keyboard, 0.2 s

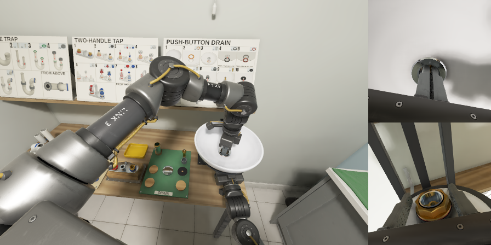R 186 548 399, -8 -15 99, -100 0 -8, 66. L 183 493 396, 0 100 0, 47 0 88, 3. Base. Head 21 40. Camera 1469, 0 64 77, 100 0 0

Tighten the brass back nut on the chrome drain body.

R> d1 e7 L> a1 q24 z4
